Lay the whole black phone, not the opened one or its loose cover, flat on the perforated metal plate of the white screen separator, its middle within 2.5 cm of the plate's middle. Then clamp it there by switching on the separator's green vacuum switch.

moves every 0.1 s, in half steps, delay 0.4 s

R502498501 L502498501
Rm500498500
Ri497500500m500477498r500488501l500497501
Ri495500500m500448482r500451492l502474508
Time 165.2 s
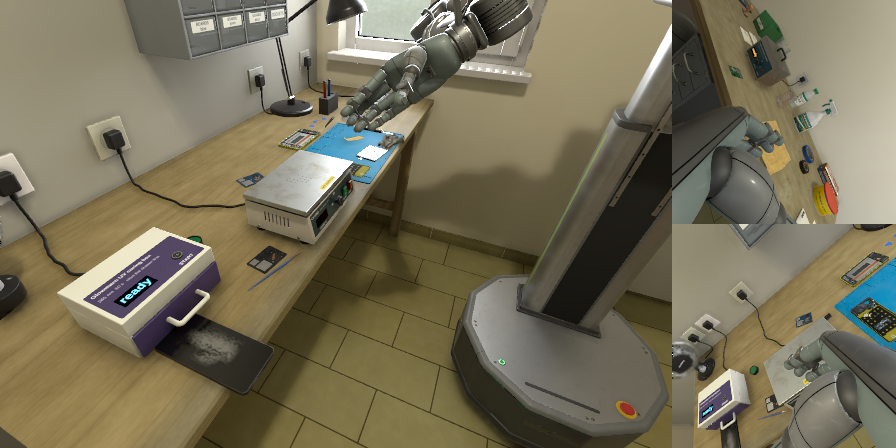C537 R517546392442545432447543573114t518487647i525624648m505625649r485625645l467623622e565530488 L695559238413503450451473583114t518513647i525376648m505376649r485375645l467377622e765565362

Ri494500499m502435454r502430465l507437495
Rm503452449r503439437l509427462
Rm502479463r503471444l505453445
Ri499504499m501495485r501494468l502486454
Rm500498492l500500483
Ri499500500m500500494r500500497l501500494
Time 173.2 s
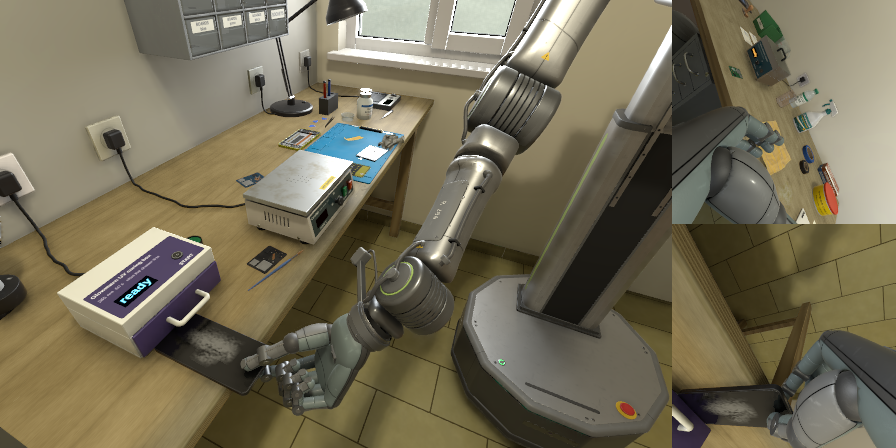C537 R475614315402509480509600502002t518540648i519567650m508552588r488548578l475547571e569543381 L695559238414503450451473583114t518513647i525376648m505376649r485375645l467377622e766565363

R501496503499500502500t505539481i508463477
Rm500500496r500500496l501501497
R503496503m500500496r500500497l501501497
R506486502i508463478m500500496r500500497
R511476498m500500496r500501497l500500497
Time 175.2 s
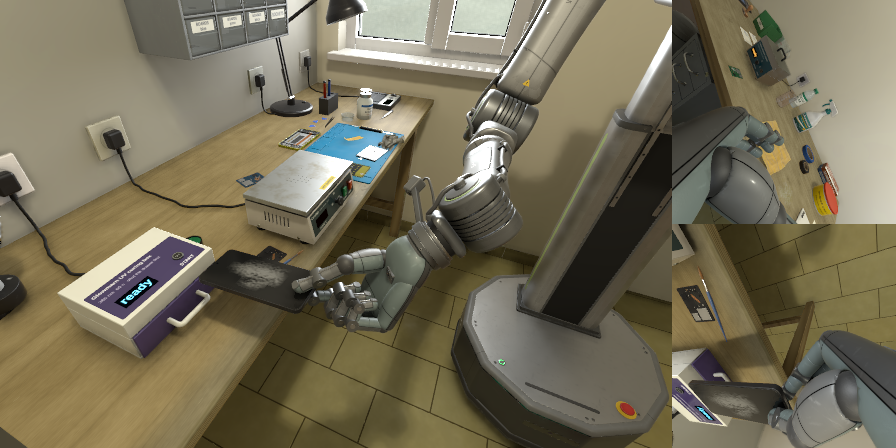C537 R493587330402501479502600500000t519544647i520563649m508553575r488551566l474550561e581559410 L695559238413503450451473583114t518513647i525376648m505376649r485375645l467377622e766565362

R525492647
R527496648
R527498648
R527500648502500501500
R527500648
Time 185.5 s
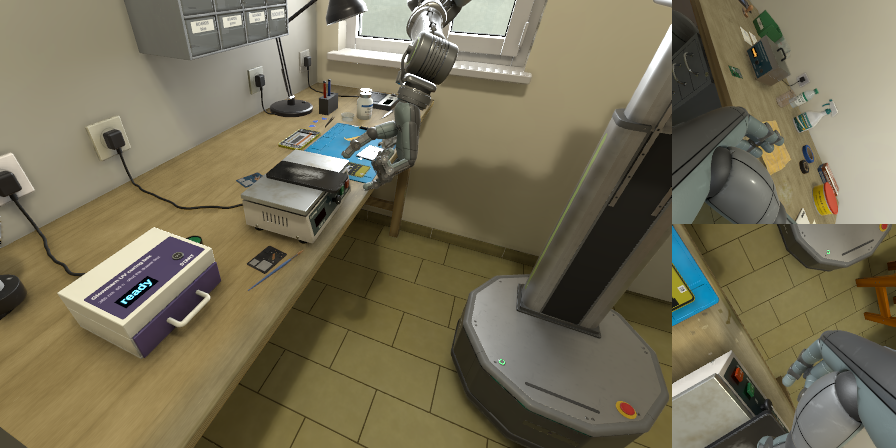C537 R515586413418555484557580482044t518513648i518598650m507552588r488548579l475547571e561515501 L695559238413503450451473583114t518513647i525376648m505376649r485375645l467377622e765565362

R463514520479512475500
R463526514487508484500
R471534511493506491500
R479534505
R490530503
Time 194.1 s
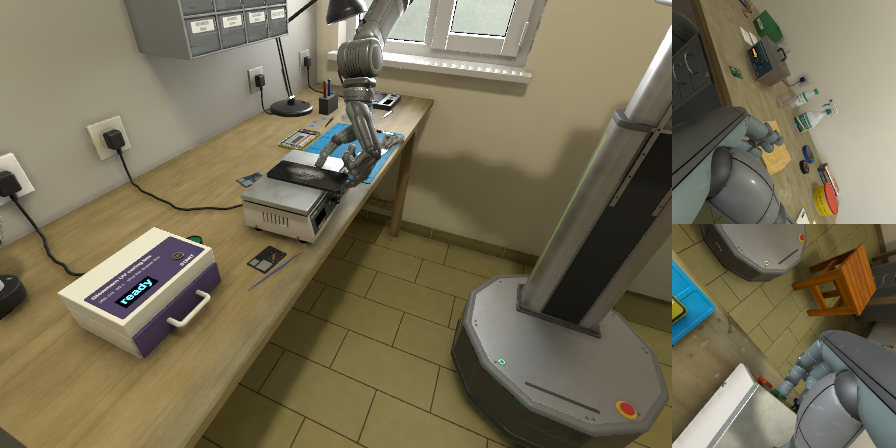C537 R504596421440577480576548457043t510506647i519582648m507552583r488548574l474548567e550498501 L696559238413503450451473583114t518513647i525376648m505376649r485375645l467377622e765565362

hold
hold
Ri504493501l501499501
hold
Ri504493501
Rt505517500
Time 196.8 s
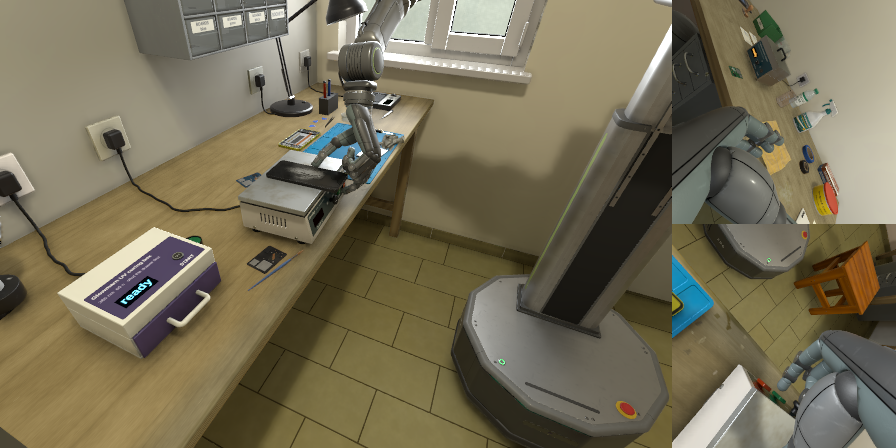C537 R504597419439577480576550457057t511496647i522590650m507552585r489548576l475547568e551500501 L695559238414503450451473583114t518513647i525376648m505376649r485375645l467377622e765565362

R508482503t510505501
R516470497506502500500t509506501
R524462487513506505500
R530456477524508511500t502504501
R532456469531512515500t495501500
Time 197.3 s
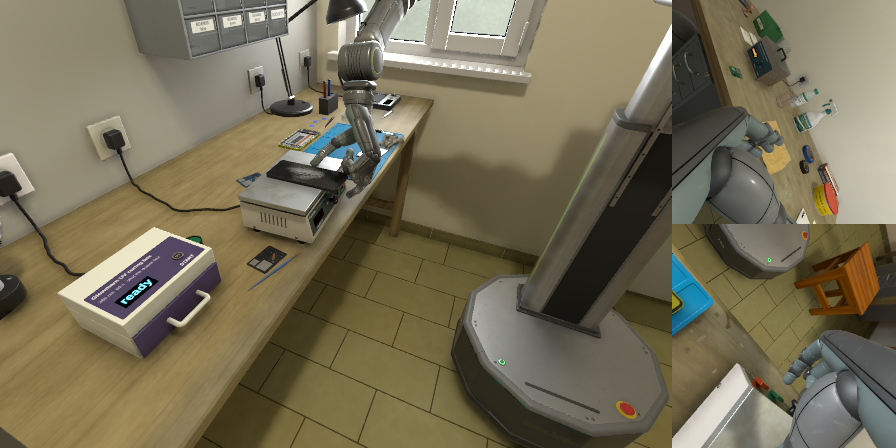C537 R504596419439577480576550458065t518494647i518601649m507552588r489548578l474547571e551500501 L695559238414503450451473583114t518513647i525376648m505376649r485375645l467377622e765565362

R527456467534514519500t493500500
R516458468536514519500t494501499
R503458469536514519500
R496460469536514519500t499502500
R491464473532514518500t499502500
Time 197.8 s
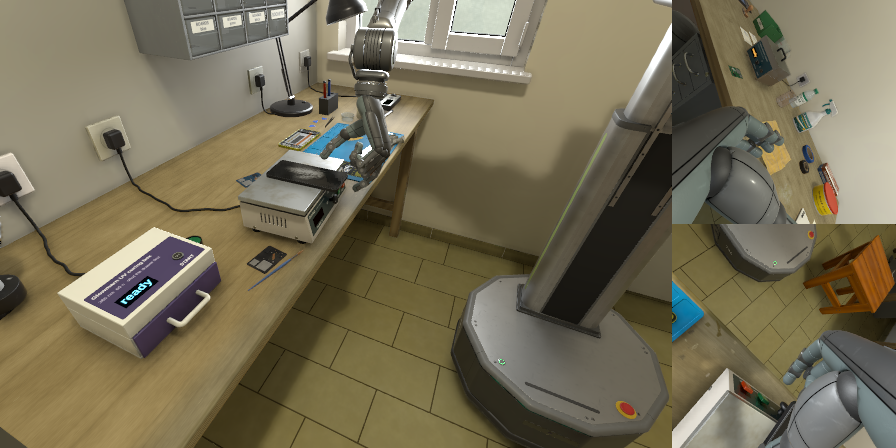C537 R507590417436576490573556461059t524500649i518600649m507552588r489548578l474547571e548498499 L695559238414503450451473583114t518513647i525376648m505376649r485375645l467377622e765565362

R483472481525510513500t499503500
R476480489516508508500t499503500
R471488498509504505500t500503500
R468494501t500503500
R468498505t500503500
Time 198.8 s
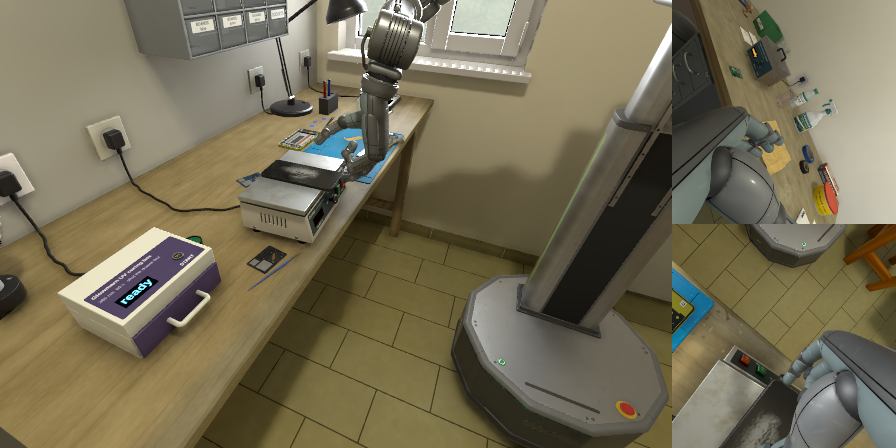C537 R502580411425563519558577473052t518506648i518601649m507552588r489548578l474547571e546515484 L695559238414503450451473583114t518513647i525376648m505376649r485375645l467377622e765565362

R534496500
R530496498
hold
R511498500
hold
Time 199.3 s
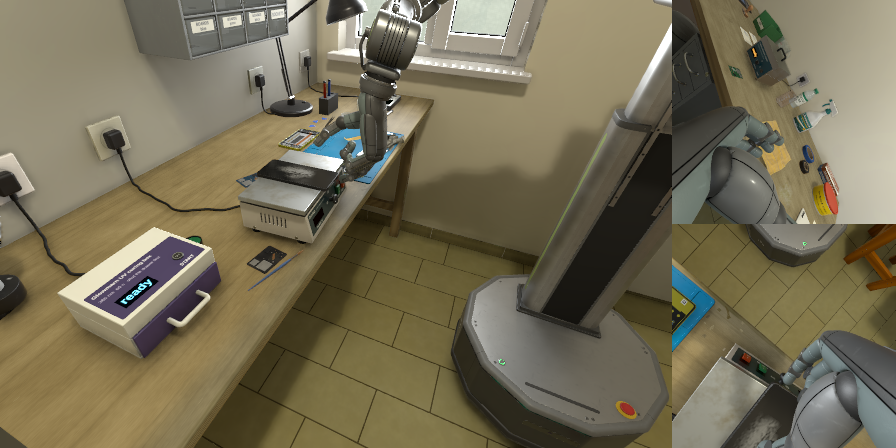C537 R502581411425563519558577473049t518510648i518601649m507552588r489548578l474547571e545514484 L695559238414503450451473583114t518513647i525376648m505376649r485375645l467377622e765565362

hold
hold
R505500504500502500500t500502500i500499500
R506502506t500505500i500495500
R508504507503504499500t500509500i500492500
R507506509503506499500t500511500i500489500
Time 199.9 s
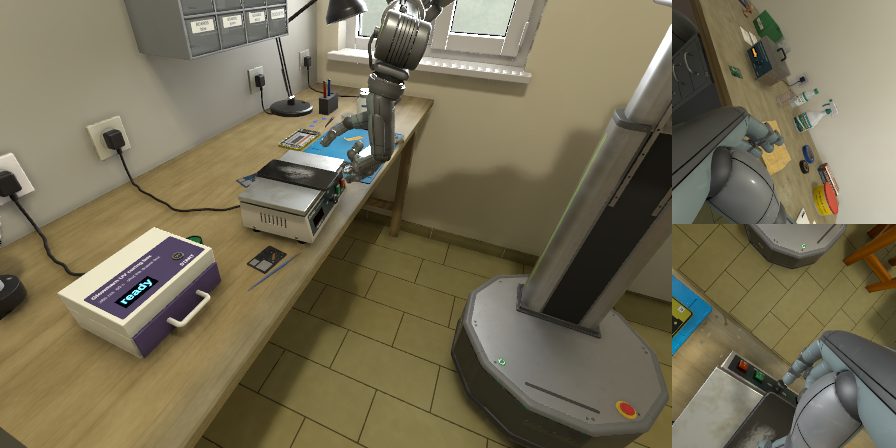C537 R505580411425563519558577473048t518510648i518601649m507552588r489548578l474547571e547516484 L695559238414503450451473583114t518513647i525376648m505376649r485375645l467377622e765565362

R507506509504506499500t500511500i500489500
R507508511504508499500t500510500i500489500
R507510511504508499500t500510500i500489500
R507512511505508498500t500509500i500488500
R505512510505508498500t500510500i500494500
R505514508505508498500t500503500i500494500
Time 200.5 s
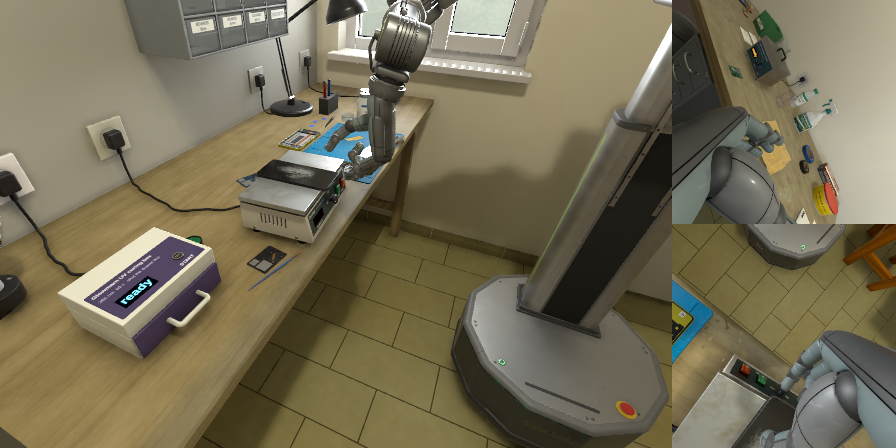C537 R506582412426564522558577472031t518521648i518589649m507552588r489548578l474547571e548517484 L695559238414503450451473583114t518513647i525376648m505376649r485375645l467377622e765565362

R504514508504508499500t500504500
R504516508504508499500t500502499i500496499
R501514509504508499500t501511497i502489496m500500498r500500498l500500498
R499514508504508499500t500502500i500499500m500500501r499500500l501500500
R499514508503508499500t500502500i500497500m499500500
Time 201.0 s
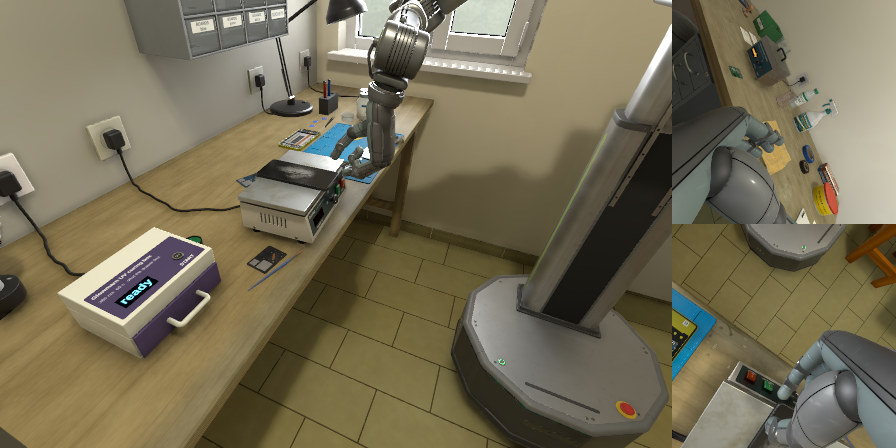C537 R507584415428564528557577472012t518535648i518576650m507552588r489548578l474547571e549520483 L695559238414503450451473583114t518513647i525376648m505376649r485375645l467377622e765565362

R498514506503506499500t501506498i501494498m500500498r500500498l500500498
R498512506503506499500t500498501i500503501m500500501r500500501l500500501
R497512503i499506501m500500501l500500501
R496512505
R494512504502502501500
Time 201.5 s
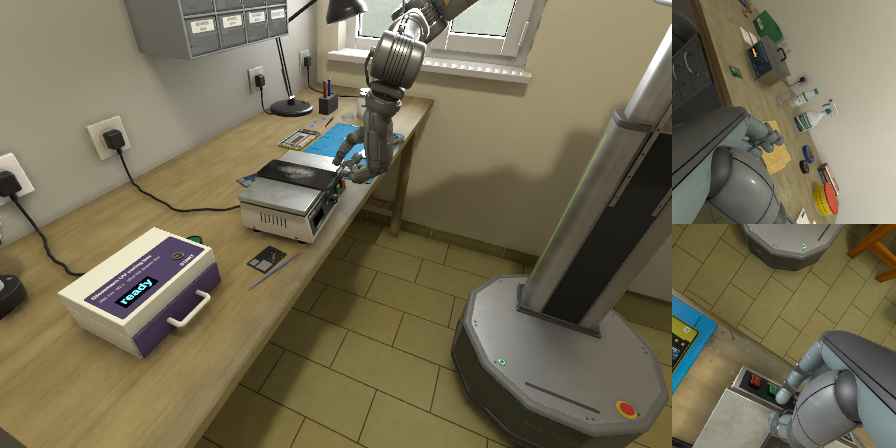C537 R506587416430563533556577471004t518540647i519570649m507552588r488548578l475547570e551524481 L695559238414503450451473583114t518513647i525376648m505376649r485375645l467377622e765565362

R492514505
R492514505
R499514504500500500500
R504516499
R510518497
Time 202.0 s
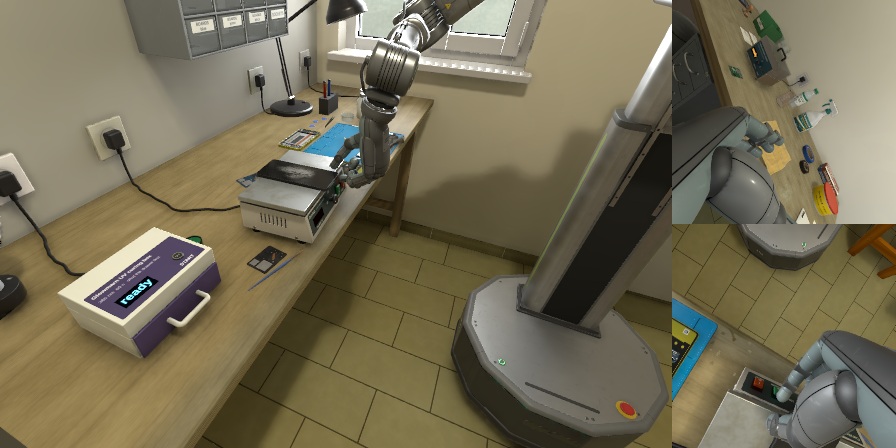C537 R505590417431563536556578471007t518538648i519573649m507552589r488548579l474547571e552526479 L695559238414503450451473583114t518513647i525376648m505376649r485375645l467377622e765565362

R512520496t500502499
Rt500505499
Rt500508498
Rt500512498
R501508503t500515497
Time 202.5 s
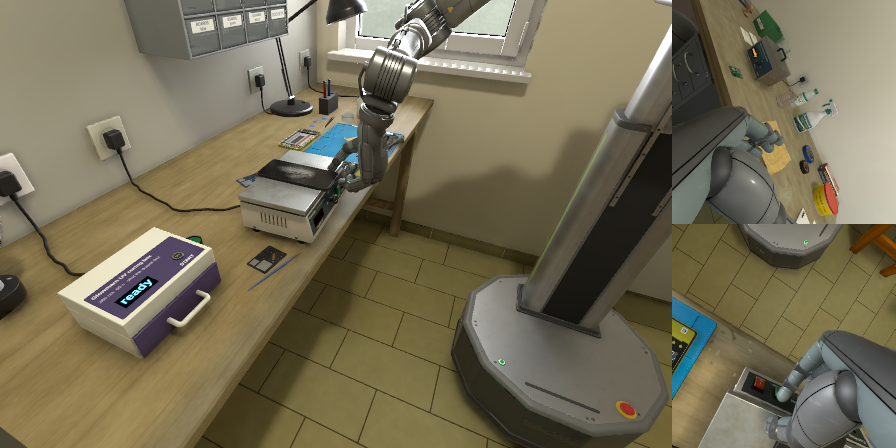C537 R505593417431563536556578471011t518534649i518573649m507552589r488548579l474547571e553528478 L696559238414503450451473583114t518513647i525376648m505376649r485375645l467377622e765565362

Rt500517497
Rt500519496
Rt500520496
R499510504501500503500t500522495
R497512503505500508500t500523495
R496516505509500516500t500524494
R495520507511500521500t500525494
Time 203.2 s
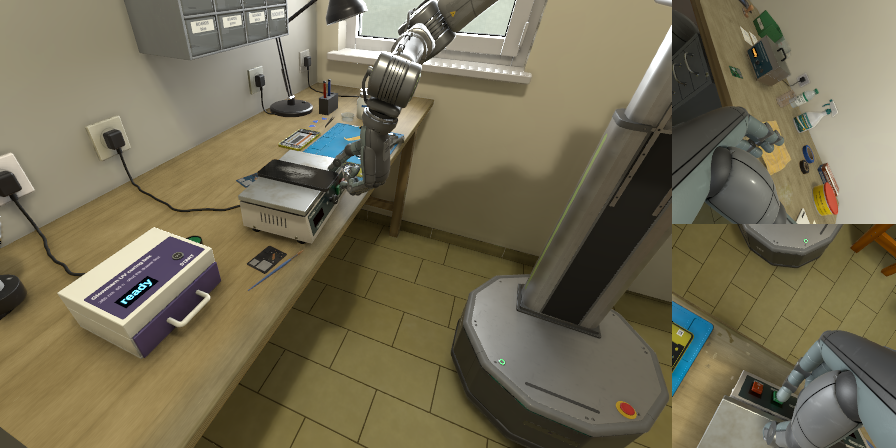C537 R506594417431562537555578471016t518529649i518573649m507552589r488548579l474547571e555530478 L696559238413503450451473583114t518513647i525376648m505376649r485375645l467377622e765565362

R491522507514500526500t500515497i500497500m500500499r500500499
R488522510516500527500t501514497i501495499m500500497r500500497l501500498
R483522511516502527500t501513497m500500496r500500496l501500497
R483520513514500526500m500500496 L497496503
R482518515514500524500m500500496r500500496l500500497
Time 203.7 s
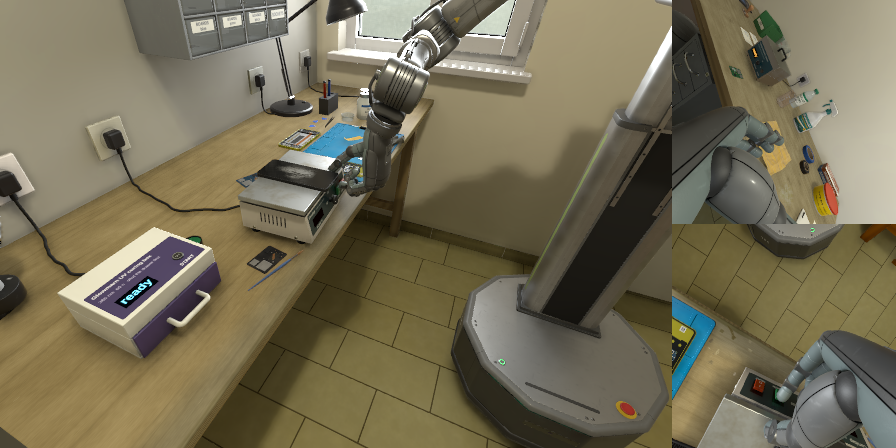C537 R506594417426555539549583474014t518530649i518573649m507552589r488548579l474547571e558534476 L696559238414503450451473583114t518513647i525376648m505376649r485375645l467377622e765565362

R482516515513500522500m500500496l500500497
R482514515509500516500r500501498l500501498
hold
hold
hold
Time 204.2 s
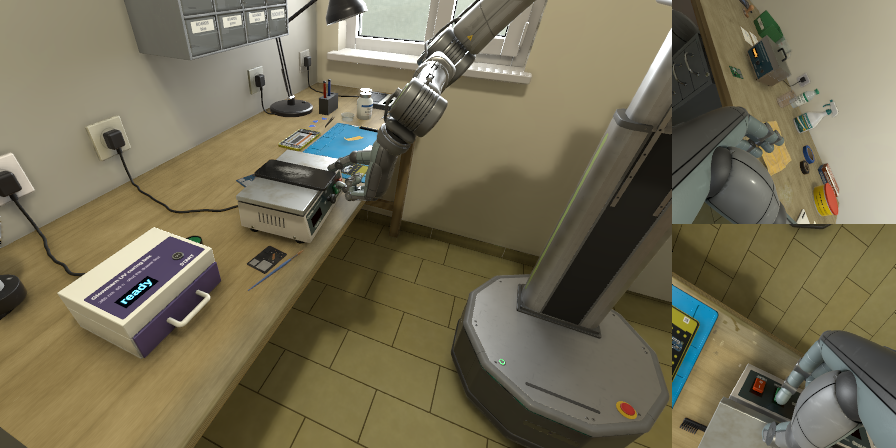C537 R505596417418539543534592482015t518527650i519568647m507552584r488548575l475547568e568544471 L696559237414503450451473583114t518513647i525376648m505376649r485375645l467377622e765565362

Rt501515497i499503501r500501499
R495510507 L497498501
hold
hold
R498504506
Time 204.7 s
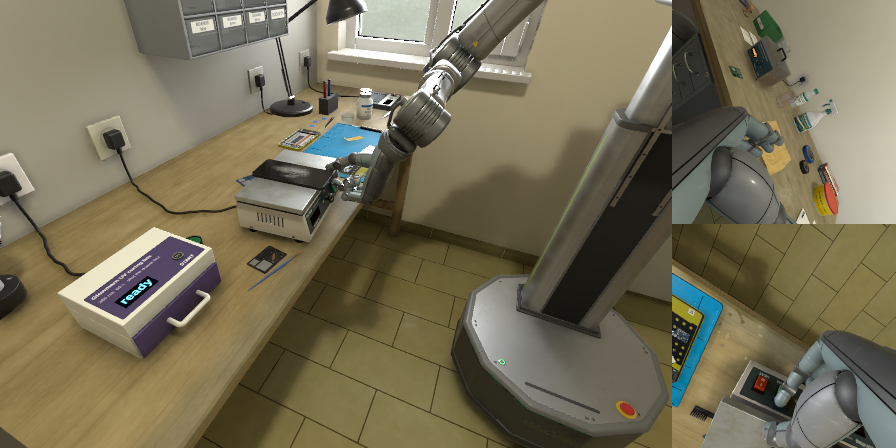C537 R503596418416531544527595485012t518529649i520564646m507552581r488548573l474548566e571547470 L696559238413503450451473583114t518513647i525376648m505376649r485375645l467377622e765565362

R501498504
R506488502l500500499
R513478500498502495500m500500499
R525464496495500490500 L501498503
R536454490492500482500t501512497i500499500m500500498r500500499l501500499
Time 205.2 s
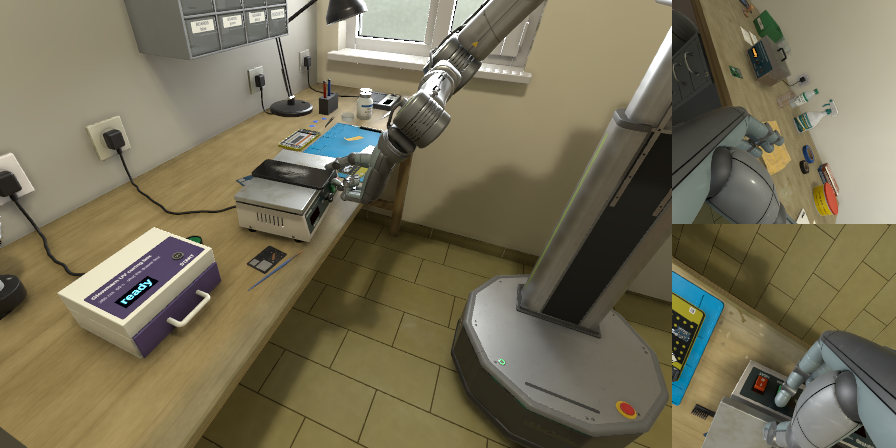C537 R503596418415530544527595486012t518529649i520565646m507552581r488549572l474548566e571547470 L696559238414503450451473583114t518513647i525376648m505376649r485375645l467377622e765565362

R544448484487500476500t500499501i499507502m500500503r500500502l500500502
R547448477485502471500
R545456476485502471500t499495502
R538464478487500476500m500500503r500500502l500500502
R526478486491500484500r500500502
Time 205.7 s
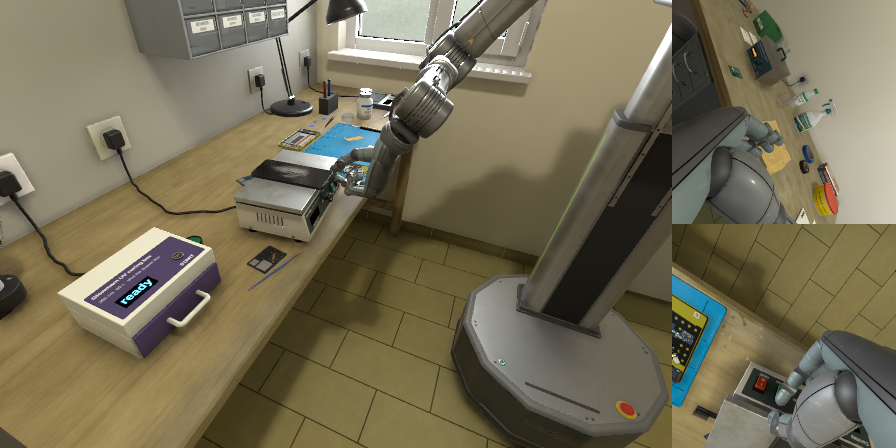C537 R504593418417534544530594485000t519541647i519567647m507552581r488549572l474548565e569544472 L695559238414503450451473583114t518513647i525376648m505376649r485375645l467377622e765565362

R515486493m500500503r500500502l501500502
Rr500500502l501500502
R504496499m500500502r500500502
Rm500500502l500499501
R506496500500498500500t500497500i499503500r500499502l500499501
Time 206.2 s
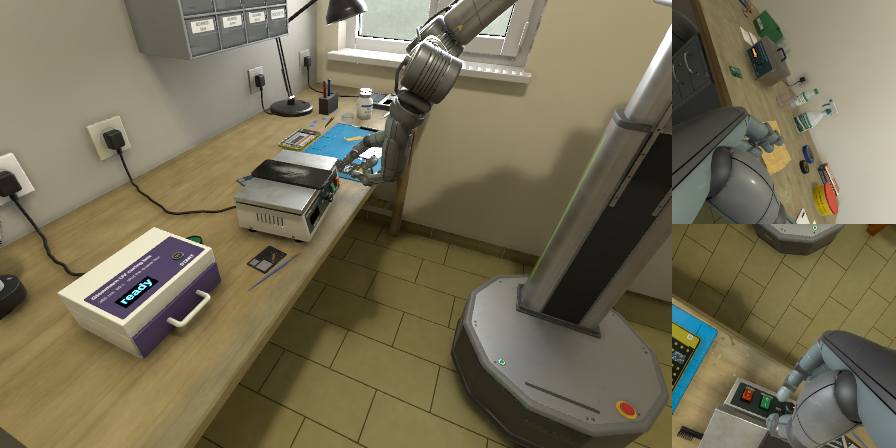C537 R513585413424551540546586476007t518538648i519573649m508552585r488549575l474548568e560537474 L695559238414503450451473583114t518513647i525376648m505376649r485375645l467377622e765565362

R516494497500494500500t500494500i499506500
R532488495499486497500t500490500i499509500
R553482489499478497500t500489500i500511500
R567478486498472495500t500488500i500512500
R576476485498468495500t500489500i500512500
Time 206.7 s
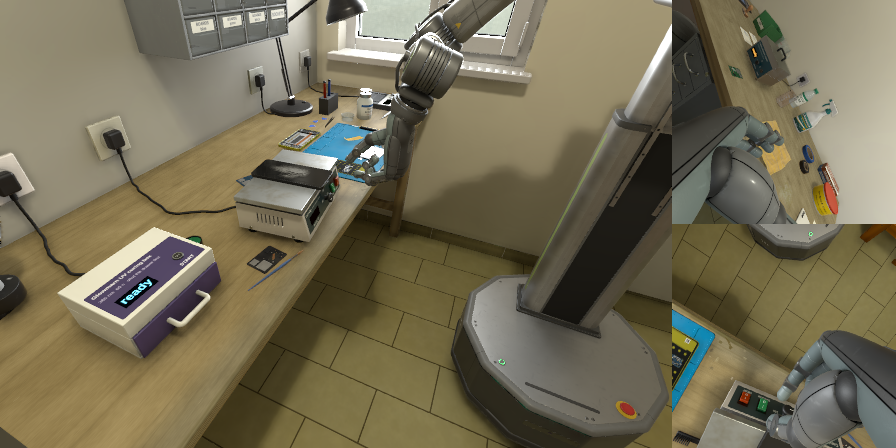C537 R514585413425553539547585475009t518537648i518575649m508552588r488549578l474547570e559536474 L695559238414503450451473583114t518513647i525376648m505376649r485375645l467377622e765565362

R571476486498470495500t500489500i500511500
R558480487499474496500t500489500i500511500
R541486492499482496500t500488500i500511500
R525492496t501488500i500511500
Rt501488500i500511500
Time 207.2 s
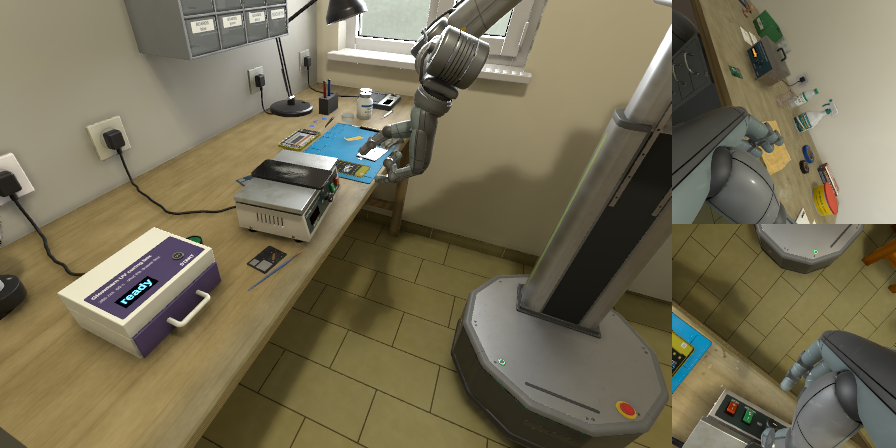C537 R524582410421556526553583482034t517520648i518592649m508552589r488548578l474546571e564539477 L695559238414503450451473583114t518513647i525376648m505376649r485375645l467377622e765565362

Rt500488500i500511500
Rt500489500i500511500
Rt500489499i500511499
Rt500490498i500509498
hold
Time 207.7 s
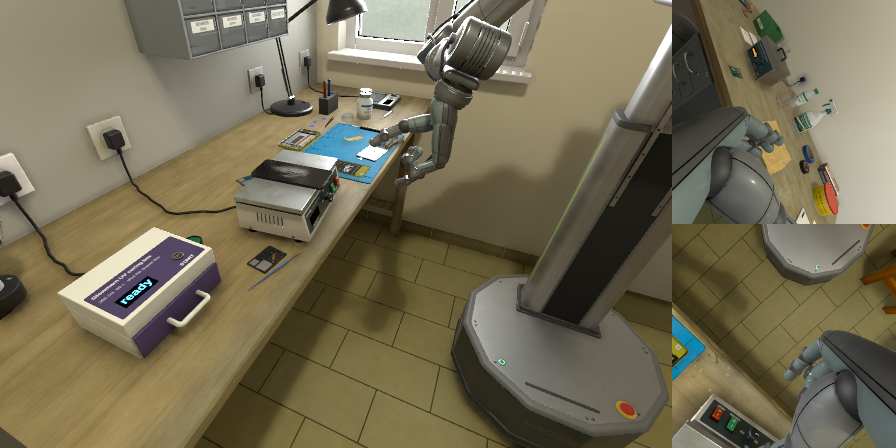C537 R530580408420557518556582487060t518503649i518609649m508552589r488548578l474546571e569541477 L695559238414503450451473583114t518513647i525376648m505376649r485375645l467377622e765565362

hold
Rt500499500
hold
hold
hold
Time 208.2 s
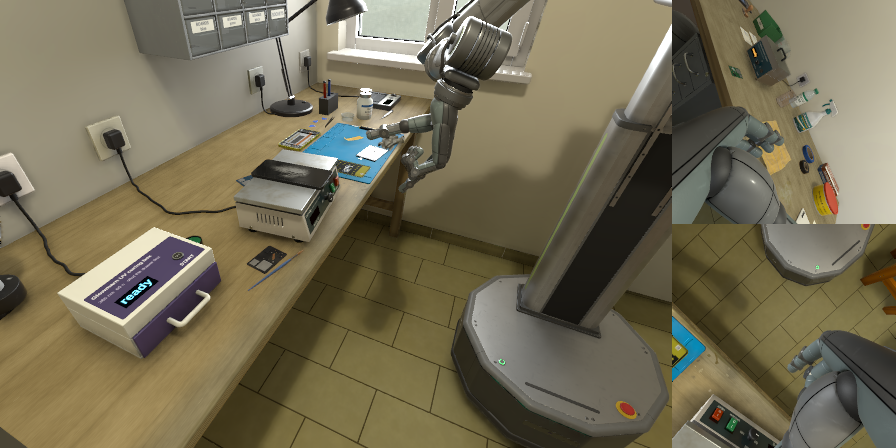C537 R530580408420558518556582487082t518488647i518623648m508552589r488548578l474546571e569541477 L695559238414503450451473583114t518513647i525376648m505376649r485375645l467377622e765565362

hold
hold
hold
hold
hold
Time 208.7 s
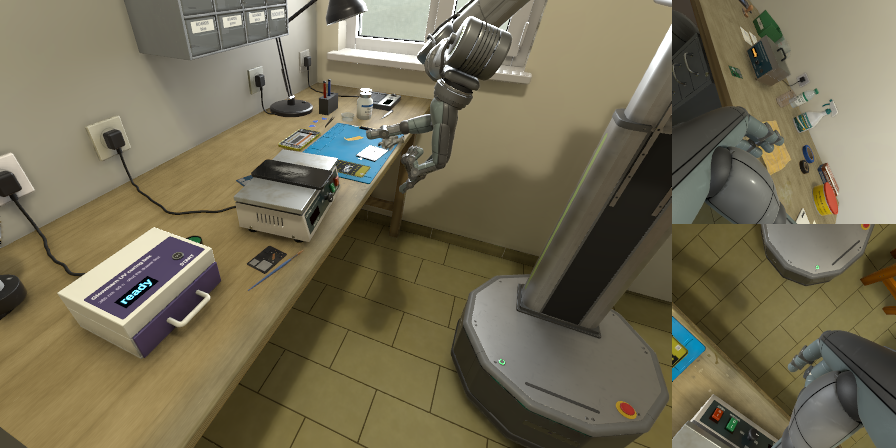C537 R530580408420558518556582487083t518487647i518624647m508552589r488548578l474546571e569541477 L695559238414503450451473583114t518513647i525376648m505376649r485375645l467377622e765565362

hold
hold
hold
hold
hold
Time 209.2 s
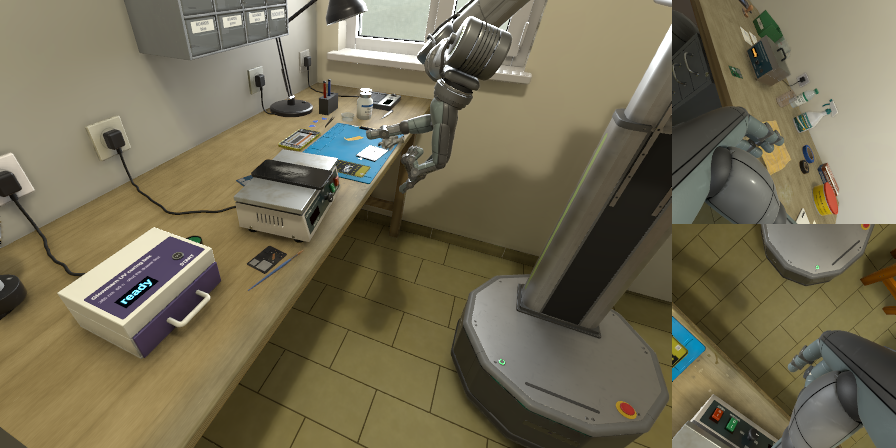C537 R530580408420558518556582487083t518487647i518624647m508552589r488548578l474546571e569541477 L695559238414503450451473583114t518513647i525376648m505376649r485375645l467377622e765565362

done
